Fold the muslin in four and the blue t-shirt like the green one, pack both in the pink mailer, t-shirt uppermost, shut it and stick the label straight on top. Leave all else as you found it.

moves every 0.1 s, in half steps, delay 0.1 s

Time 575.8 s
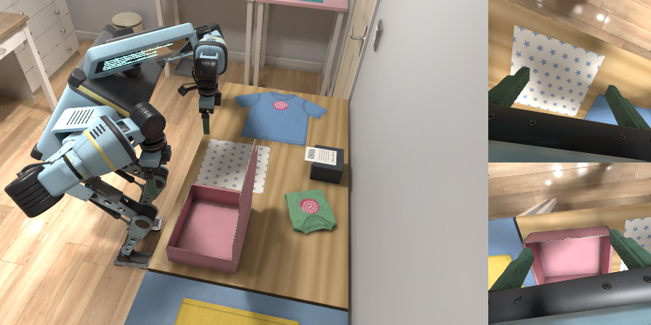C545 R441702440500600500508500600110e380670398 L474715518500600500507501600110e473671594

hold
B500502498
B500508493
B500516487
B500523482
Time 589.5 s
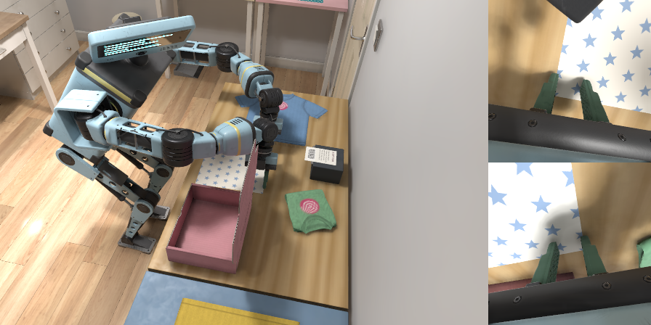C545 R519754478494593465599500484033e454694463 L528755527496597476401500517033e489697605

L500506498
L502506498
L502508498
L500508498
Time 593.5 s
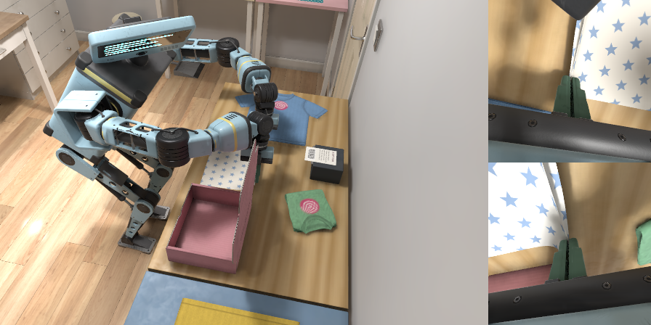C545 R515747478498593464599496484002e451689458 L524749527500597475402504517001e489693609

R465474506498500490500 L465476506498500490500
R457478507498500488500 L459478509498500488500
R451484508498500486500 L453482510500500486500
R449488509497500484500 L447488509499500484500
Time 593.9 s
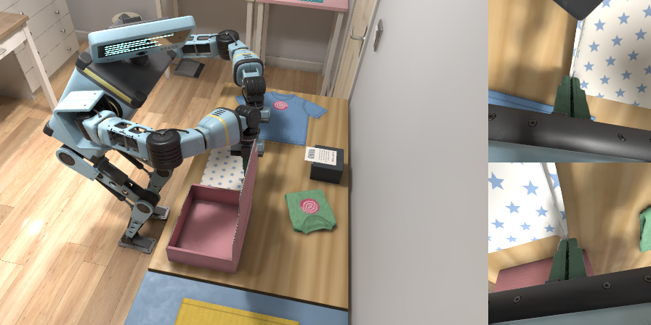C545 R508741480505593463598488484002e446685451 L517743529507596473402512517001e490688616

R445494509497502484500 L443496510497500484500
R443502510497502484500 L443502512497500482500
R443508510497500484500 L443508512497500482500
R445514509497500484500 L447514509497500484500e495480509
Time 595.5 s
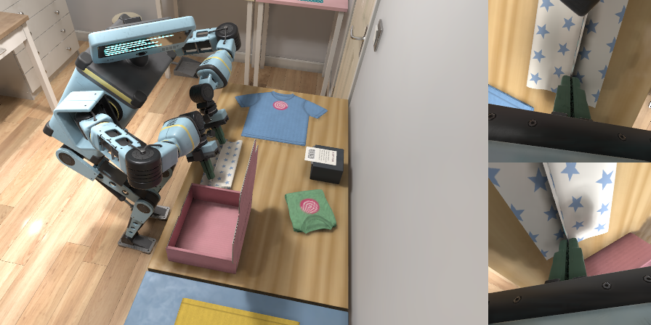C545 R477752485533584458589458485002e434689437 L486754534537587469411543515001e489684621

R498504500 L500502500500500498500
hold
hold
hold
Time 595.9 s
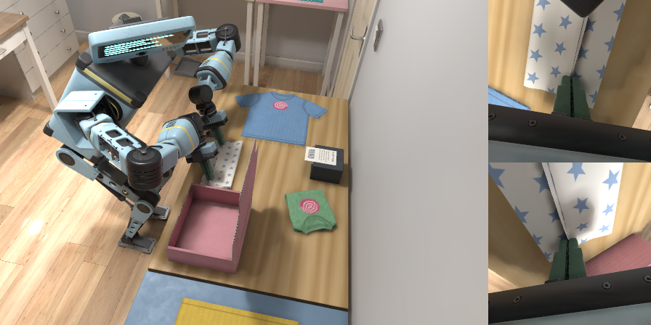C545 R476753485533584458589457485002e434690437 L485755534538587469411544515001e489685620

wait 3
R502496500 L500494500
R502492500 L500490500
L500490500
hold
hold
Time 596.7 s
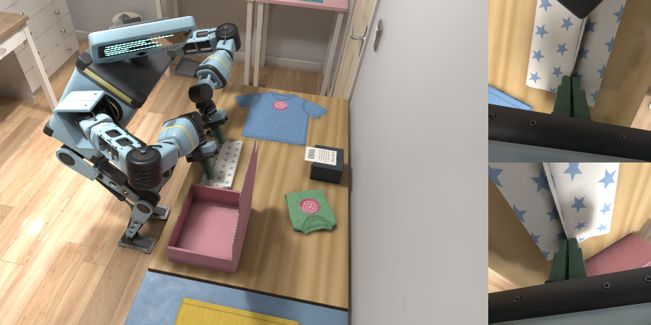C545 R476752485533584458589457485002e434689437 L485753534538587469411544515001e489684621

hold
R498496500500500498526 L500498500500500500526
R496494501 L498496500
R492492501500500500500 L492492501
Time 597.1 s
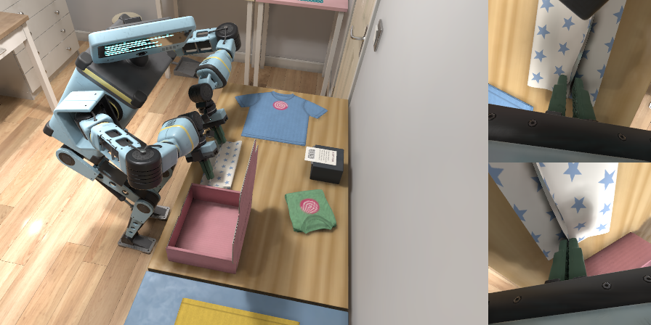C545 R476752485534584458589457485009e434689437 L485753534538587469411544515017e489684621

R486490500 L485490505
R480488503 L478488504
R476484504 L476484504500500502500e495482495
R474476504501500506500 L474476504501500508500
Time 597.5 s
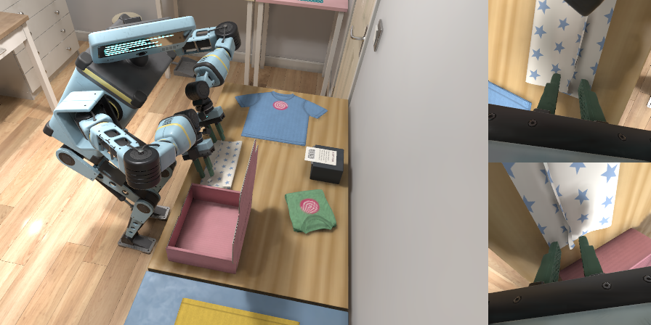C545 R473749486534584458589457485028e433688437 L481751535537587469411543515027e489683620

R474468504502500514500 L474468504502500514500
R482462503504500522500e492472501 L480462503503500520500
R494456501504500526500e492466501 L492456501504500524500
R500456500504500526500 L500456500504500526500
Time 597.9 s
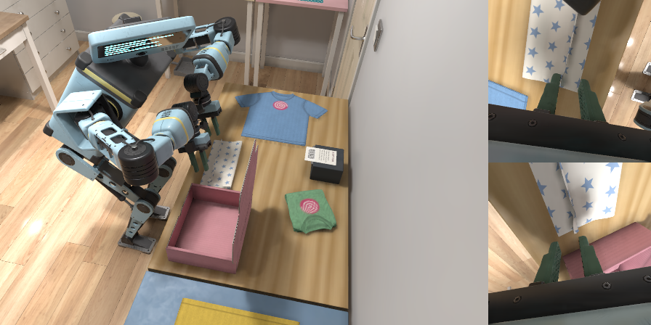C545 R468742486524588460593468485028e431684436 L477743535527592470407533516027e488679622

R504462499504502524500 L504462499504500524500
R504478499503502516500 L504478499503500516500
hold
hold
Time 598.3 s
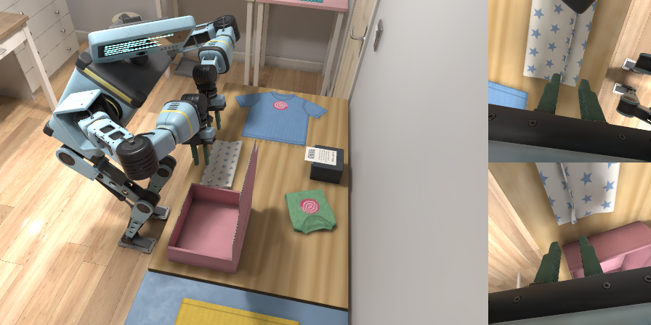C545 R469735486511592462597482483028e431679437 L478736535514595473403519516027e487677624

hold
R510502498504498501492 L508502497502500502492
R520504497511498504500 L515502495507500505500
R526508496515500506492 L521506492509500507493
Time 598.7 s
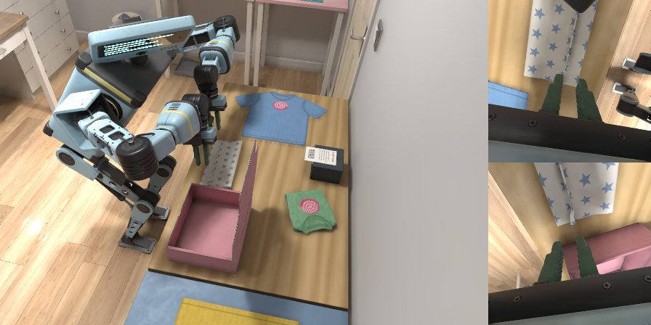C545 R470735486510593464597483484020e431680437 L479737535513596474403518516019e488678624

R530512495519500505500 L525510492510498509500
R534516494523498506500 L527516493512498510500
R536524496528498509500 L529522493514500512500
R532532499532498511500 L527530493516500511500
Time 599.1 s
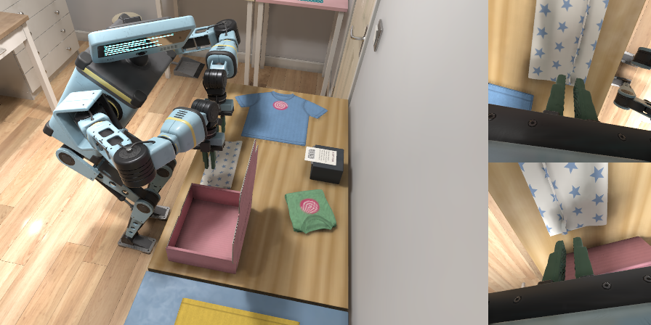C545 R477738485506598479598491483013e429684434 L484739533506598482402509517013e488680620

R528536499532498509500 L525536494516498511500
R518538501528498507500 L518538497516498511500e500516465
R513538502521498507500 L512538500512498508500
R509538503513498504500 L510536498507500503500
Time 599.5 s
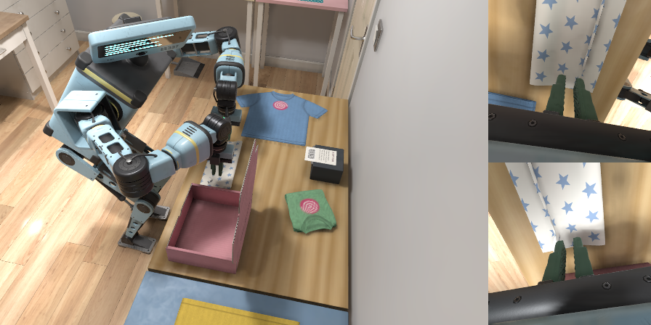C545 R482746485499600502599502483013e427691432 L489747533497600494401498516013e489684612

R506536501 L506538499502500502500
R502534500 L504534499
R500528500e502502502 L502528500
R500516500e500498500 L500516500
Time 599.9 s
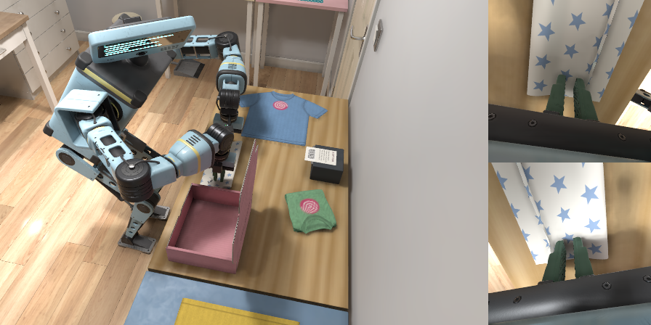C545 R483754485497600505599503484013e427696431 L490755532496600496401497516013e489688610

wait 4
R500504500 L500502500
L500504500
L500506500
hold
L500506500
hold
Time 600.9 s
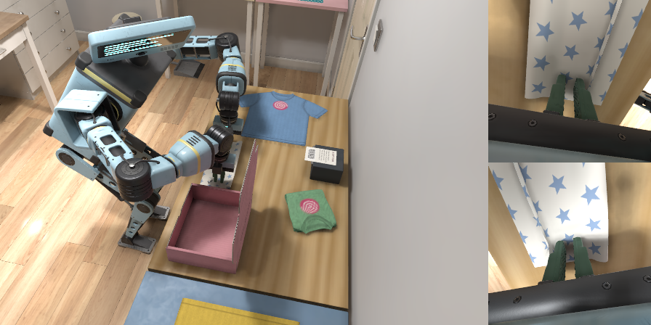C545 R483755485498600505599503484013e427696431 L490757532497600496401497516013e489690610

R500506500
hold
R500504500 L500504500
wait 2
R490504502500500500540 L492504501500500500540
R474504504500500500540 L474504504500500500540
R468504505500500502540 L468504505500500500540
R474504504500500502527 L474504504500500502532
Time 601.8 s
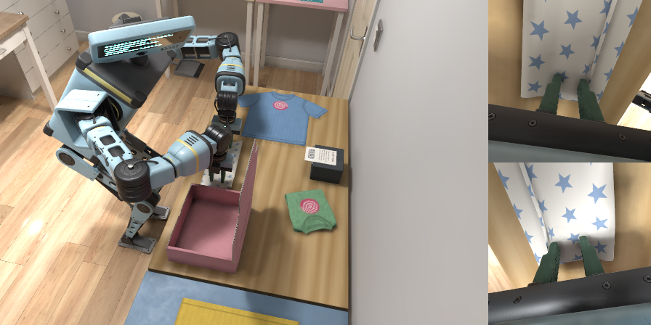C545 R481755486498600505599502484037e426696430 L488757533497600496401498516032e489689610

R484504503 L484504503500500502500
hold
hold
hold
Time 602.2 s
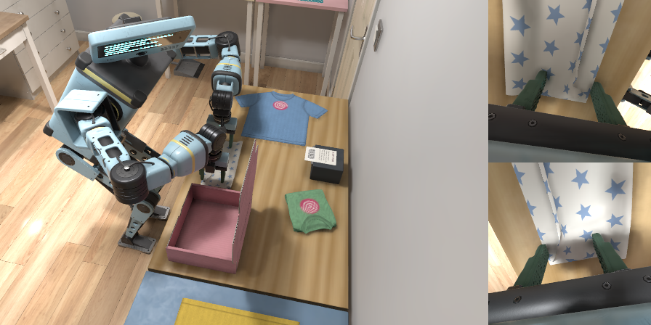C545 R477755486498600505599502484064e424696429 L484756533497600496401498516064e489689611

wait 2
R498496498 L498488502
R498488498 L499472504
R500482500 L501462504
R500480500 L501462508
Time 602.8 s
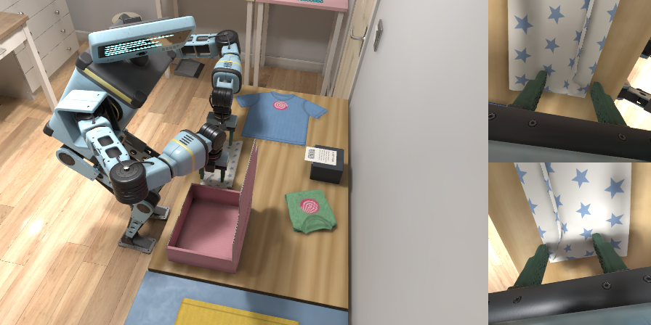C545 R477753486498600505599503484064e424695429 L484753534497600496401497516064e489687612

R500480500 L504462510500500498500
R500482500 L506466511
R500488500 L503480508502500498500
L500492502
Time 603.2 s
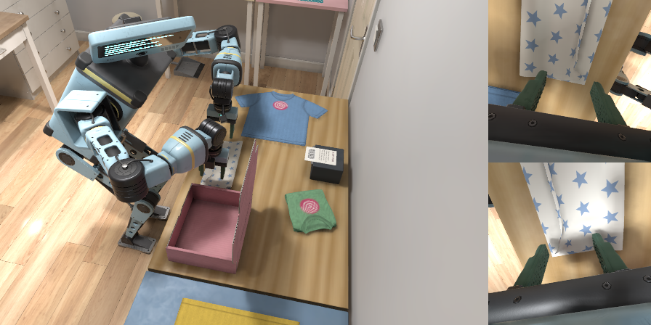C545 R477749486498600505599503484064e424694429 L485745536498600496401498516064e489683614

hold
hold
R500494502500500500492 L510484510500500498540
R500488502 L518466521501500496540
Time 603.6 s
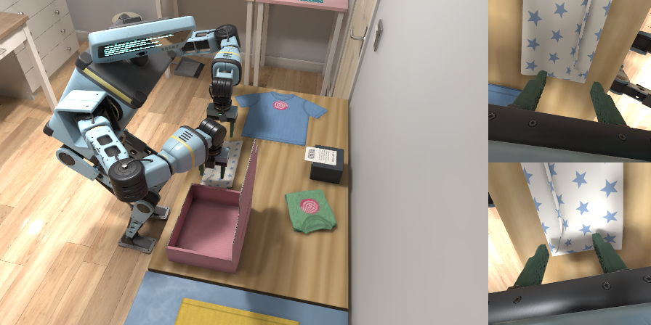C545 R477749486498600505599503484064e424693429 L485744536498600496401499516064e488682614

R504486510498500500492 L525458528501500494540
R507488517496500501492 L530458531501500494529
R513490528496500501492 L537458536501500494500
R516490536496500501492 L541456540501500492500
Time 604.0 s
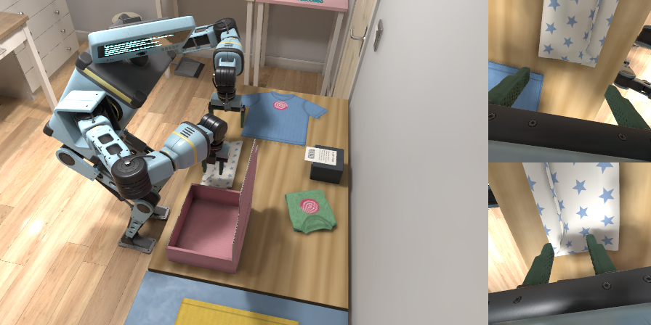C545 R478746489497600503599503484044e426692431 L491735543503600497401503516110e488678620

R517492540496500501492 L541456540503500491500e491474532
R517496542496500501492 L541454536503500493500e489470528
R517500542498500500492 L540452532501500494500
R517502542500500500492e532494531 L538452530499500492500
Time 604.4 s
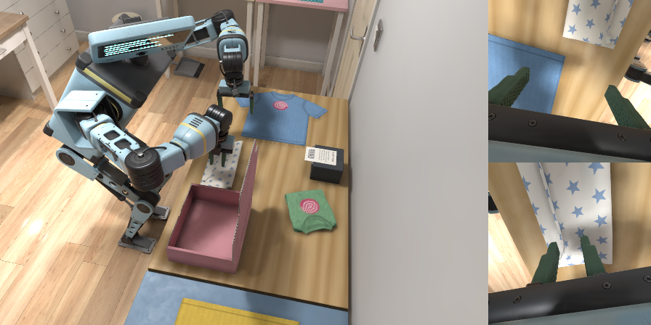C545 R482744498496600500599504484028e434690437 L500725551508600498402509516110e486673627

R518506544500500500492e529496529 L537452528499500492500
R517508542500500500492e530500531 L537452526501500492500
R514510532500500500493e522502525 L537454524501500494500
R510510525 L536456520499500494500
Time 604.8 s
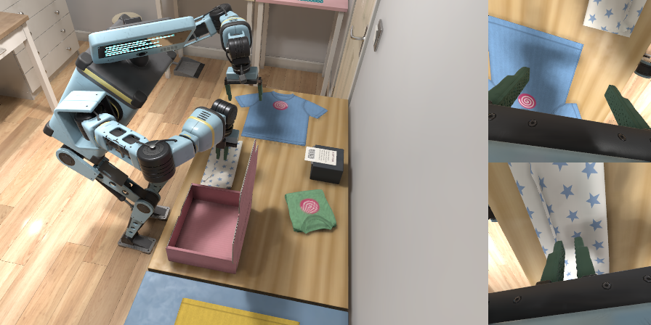C545 R486746507496600500599504484013e441690444 L509714557514599498402514516110e484669632

R505514515 L534462519499500494500
R503514506 L532462519499500494500
R502516500 L531464517499500494500
R500518500 L531466515499500494500
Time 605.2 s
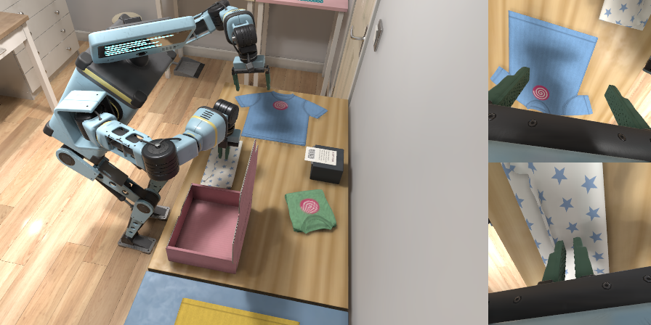C545 R487748509496600501599504483013e444691447 L516706561518598497403518516110e482666634

R500520500 L529470513499500494500
R500520500 L527470514499500494500
R500518500 L524472512
R500516500 L522476510499500496500
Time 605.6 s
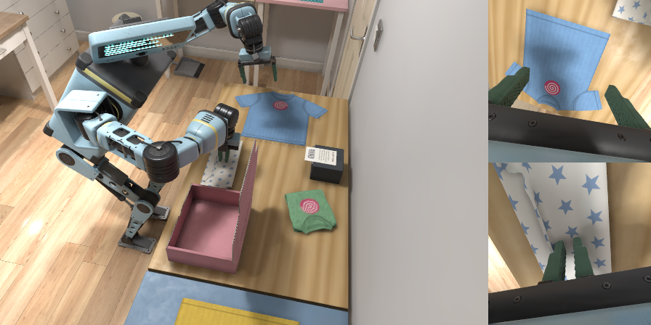C545 R487753509496600500599504483013e444693447 L522699565522597496404522516110e481664635

R500510500 L513486506
L505494503
hold
hold
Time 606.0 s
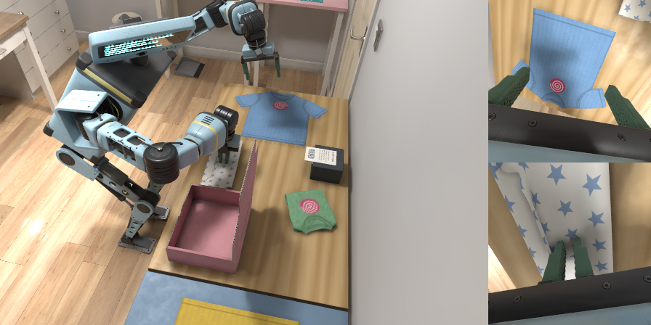C545 R487755509496600501599504483013e444694447 L525696566523597496404524516110e481663635

hold
R500502500
R500504500
R500504500
R498506500
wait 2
R500504500
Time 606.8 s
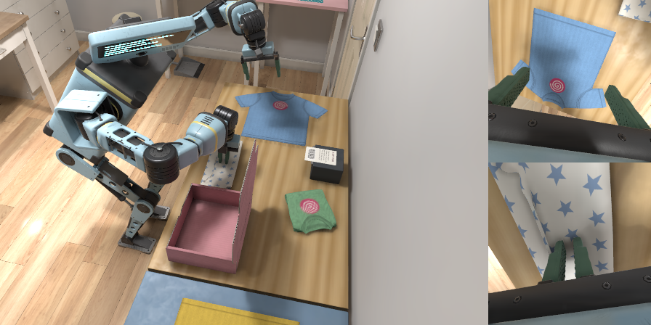C545 R487755509497600501599503483013e444694447 L525696566524597496404524516110e481663635

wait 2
R496504501500500500540
R482504503500500500540
R468504505500500500540
R470504503500500502533
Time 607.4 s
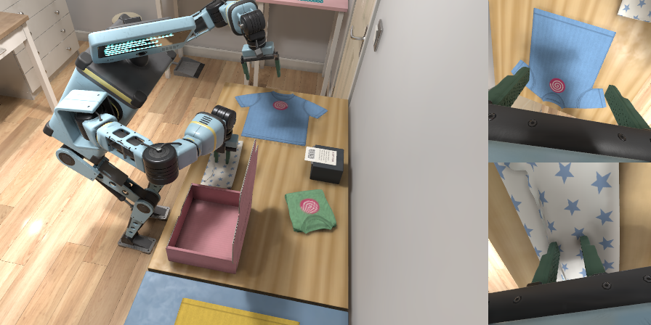C545 R484755510497600501599503483038e443694446 L525696566524597496404524516110e481663635

R480504501
R490504502
hold
hold
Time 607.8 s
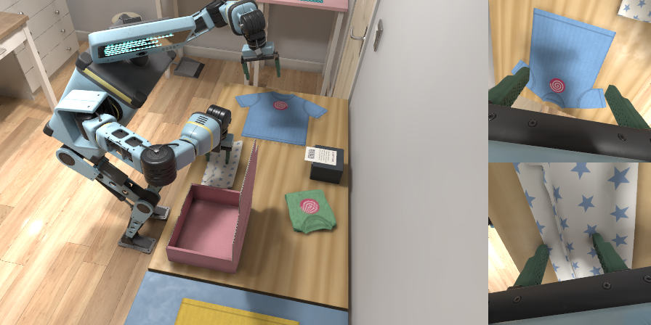C545 R481755510497600501599503483064e442694445 L525696566523597496404524516110e481663635

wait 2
R498480498500496502500
R498458498500492502500
R500464500500484500500
R502484500500476500500
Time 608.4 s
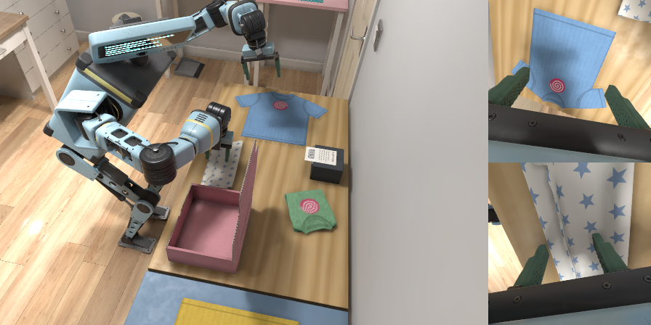C545 R481750510497600501599504486064e442692445 L525696566523597496404524516110e481663635

R500496500500482500500
hold
hold
hold
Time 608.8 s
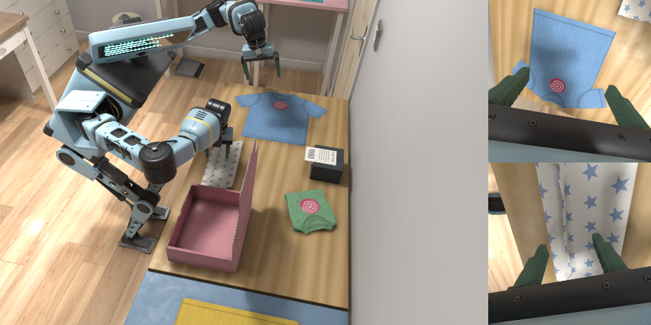C545 R481748510497600500600503498064e442692445 L525696566523597496404524516110e481663635

R502500500500486500492
R502498500500472500500
R502496500500468500500
R502496500500468500492
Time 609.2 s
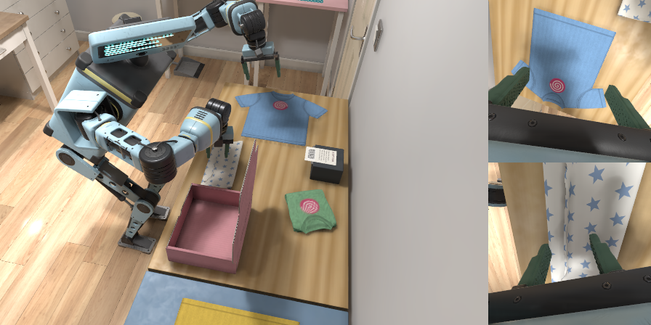C545 R481748510497600500599503511056e442692445 L525696566523597496404524516110e481663635

R504498499500466500500
R504498499502464500492e500494502
R504498499502464500500
R504498499500464500496
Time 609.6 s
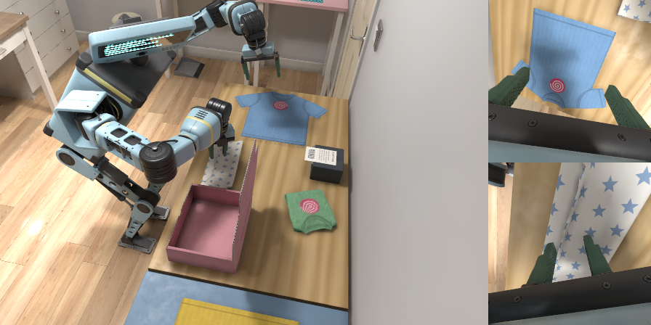C545 R482747510498600500593502537040e442692445 L525696566523597496404524516110e481663635

R506500499500464500500
R506498499500464500500
R506498499500464500500
R508498499500464498500
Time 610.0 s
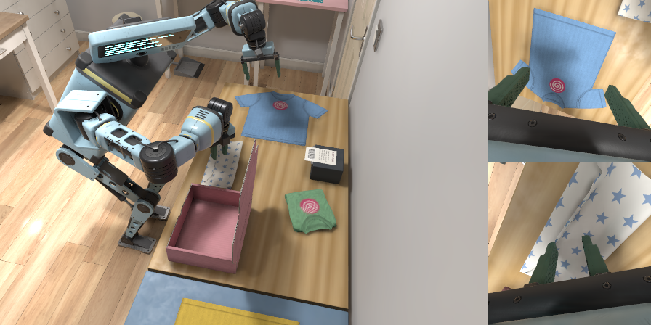C545 R483747510498600499579502561036e442692445 L525696566523597496404524516110e481663635

R508498499500464498500
R506500499500466500500
R508500499502466500500
R508500497502466500500
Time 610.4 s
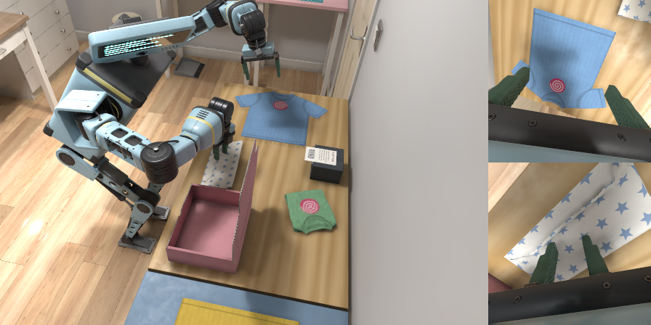C545 R484747510499600499560501580036e443693446 L525696566523597496404524516110e481663635

R508500497500468500500
R508500499500468500500
R508500499500468500500
R510500498500470500500e503496504
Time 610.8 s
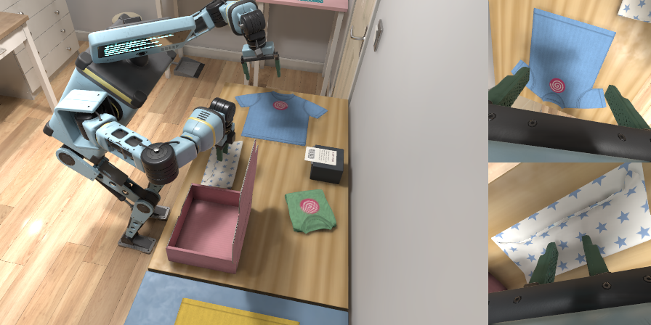C545 R486747509499600500538501593036e443694446 L525696566523597496404524516110e481663635

R510500498500470500500e503496504
R508500497500472500500e500500500
R504500497500482500500
hold
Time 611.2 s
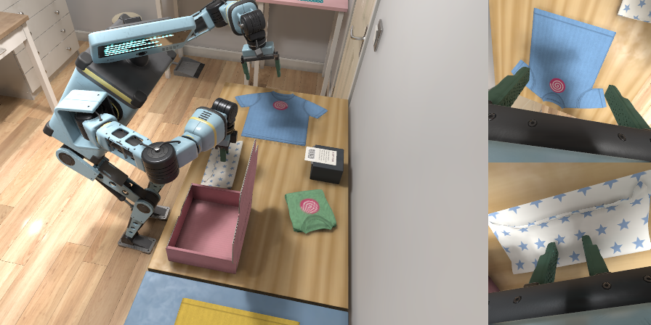C545 R488747509500600500517500599036e443693446 L525696566524597496404524516110e481663635

hold
R500508502
R500516502500502500500
R500526502
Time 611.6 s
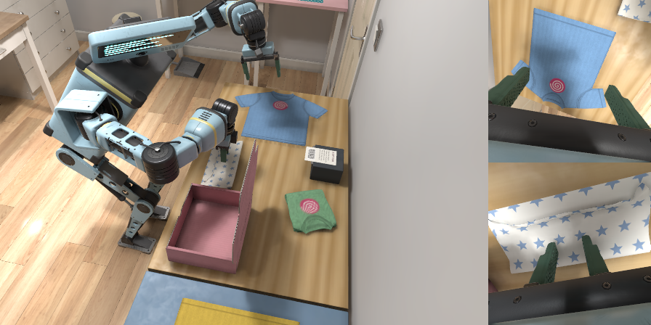C545 R488748509500600500516501599036e443694446 L525696566524597496404524516110e481663635

R498530502500502500500
R498528502500502500500
R500520500
R500510500
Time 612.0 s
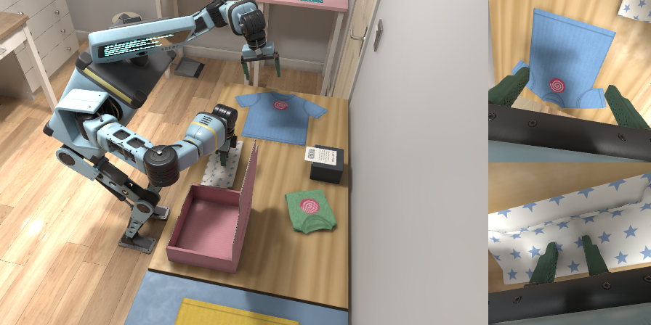C545 R488754509500600499518501598036e444697447 L525696566523597496404524516110e481663635

hold
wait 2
R500502500
R500506500
R500508500
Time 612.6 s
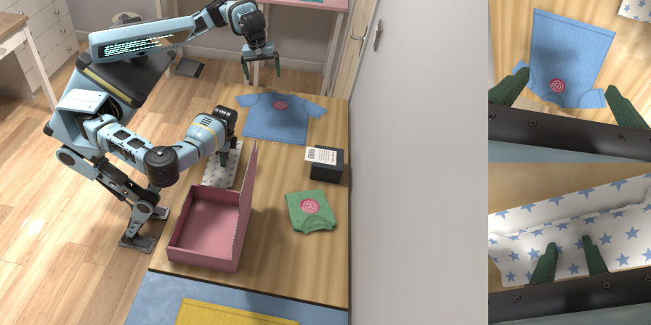C545 R488754509500600499518501598036e444698447 L525696566523597496404524516110e481663635

R500508500
hold
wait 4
R500508498498500500492
hold
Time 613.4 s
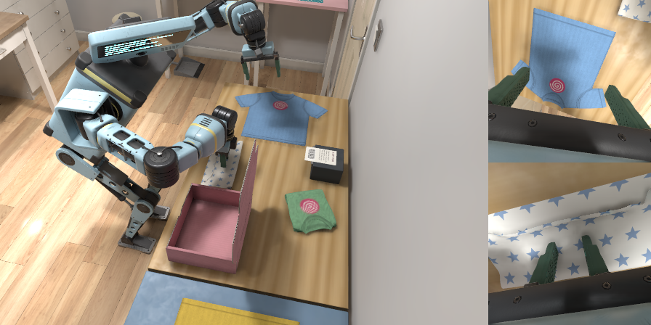C545 R488755509500600500518500598036e444698446 L525696566524597496404524516110e481663635

R500508498498500500492
hold
R500508498498500500492
hold
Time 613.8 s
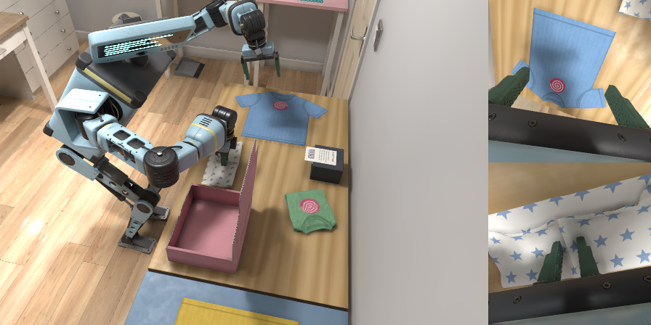C545 R488755509500600500518500598022e444698446 L525696566524597496404524516110e481663635

R500506498498500500494
hold
R500508498500500502497
hold
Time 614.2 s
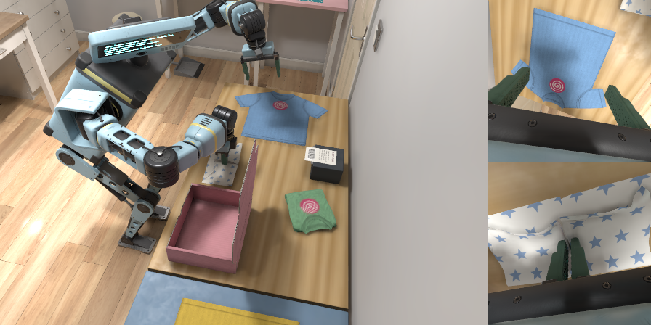C545 R488755509500600500518500598006e444698446 L525696566524597496404524516110e481663635

hold
hold
R500508498498502500497
hold
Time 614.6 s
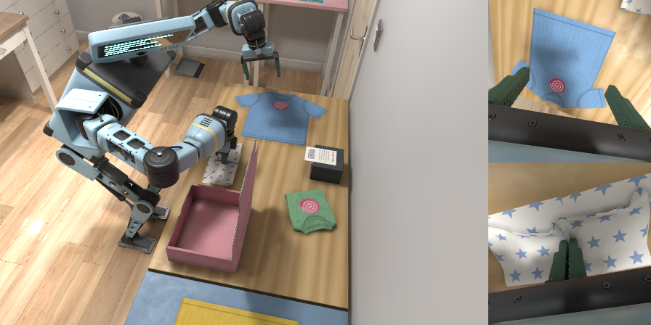C545 R488755509500600500518500598002e444698446 L525696566524597496404524516110e481663635

hold
hold
R500506498
hold
R500508498
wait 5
R500500498
R500492498
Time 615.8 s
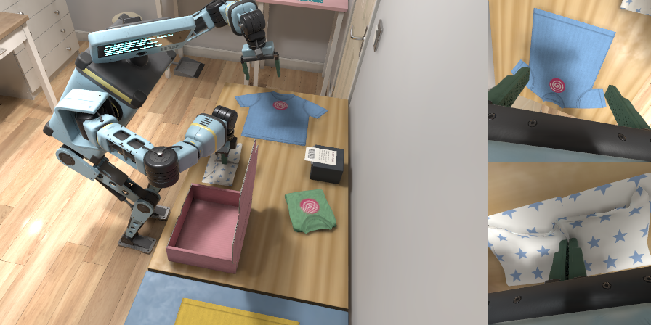C545 R488755509500600500518500598002e444698446 L525696566524597496404524516110e481663635

R499480496
R499470494
R499464492
R498466490
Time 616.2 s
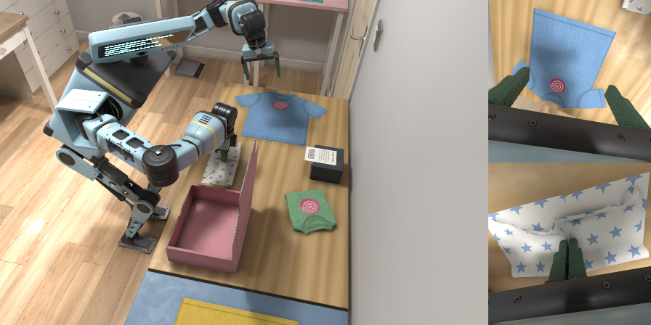C545 R488750508500600499518501598002e443696446 L525696566524597496404524516110e481663635

R499480494
R500494498
hold
R500500500
R500502500
R501512506502500500500
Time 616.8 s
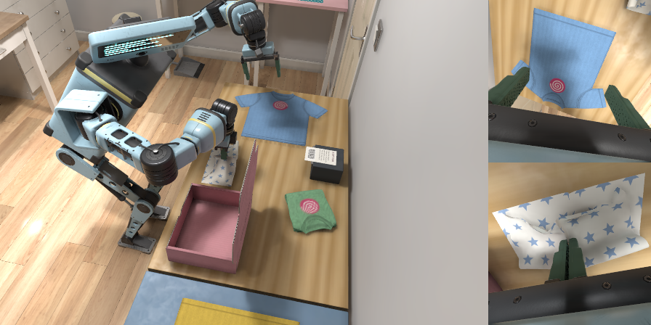C545 R488746507500600499518501598002e442694445 L525696566523597496404524516110e481663635

R502522512
R502528512
R502528510
R501524504
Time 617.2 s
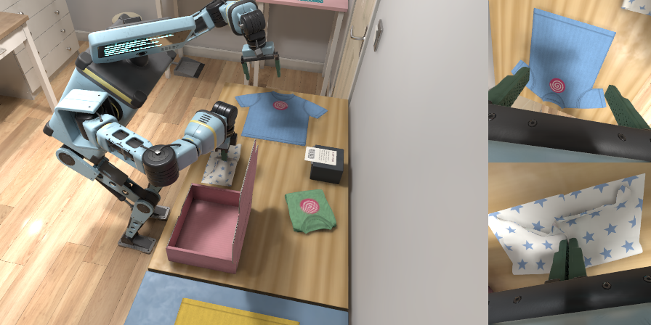C545 R488750509500600500518500598002e443696446 L525696566523597496404524516110e481663635

R500518500
R498514498
R500508498
R500504498
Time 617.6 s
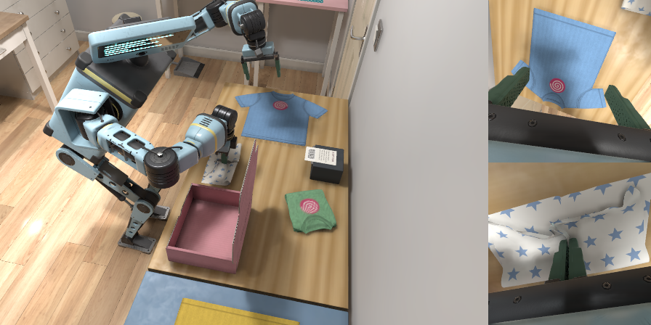C545 R488755509500600500518500598002e444699446 L525696566523597496404524516110e481663635

hold
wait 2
R500504500500498500500
hold
R500506498500500500500
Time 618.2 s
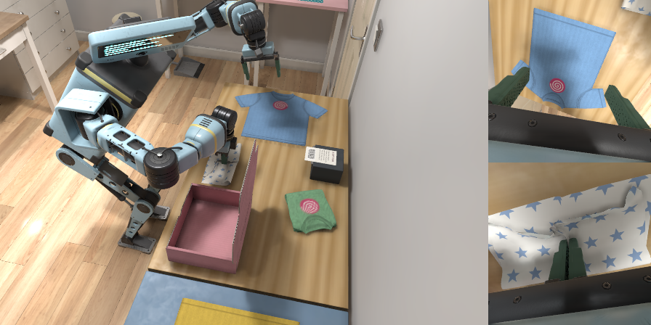C545 R488755509500600501518499598002e444699446 L525696566524597496404524516110e481663635

hold
hold
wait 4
R500506498500500500537
hold
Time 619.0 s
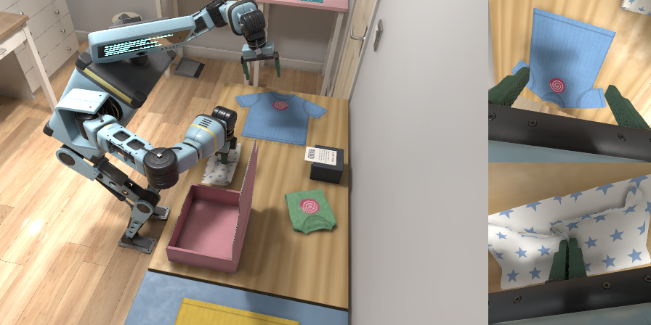C545 R488755509500600501518499598003e443699446 L525696566524597496404524516110e481663635

R500506500
hold
hold
hold
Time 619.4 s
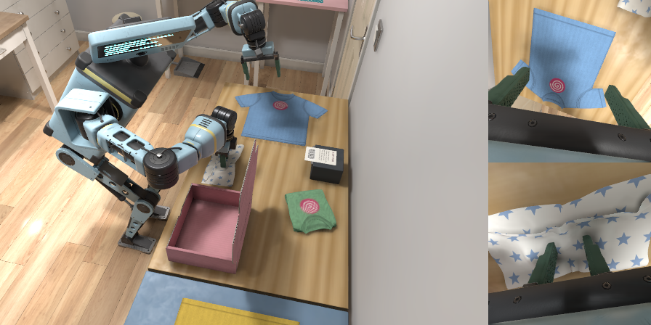C545 R488755509500600501518499598038e443699446 L525696566524597496404524516110e481663635

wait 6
R500488500
R500474500
R500476500
L500500500
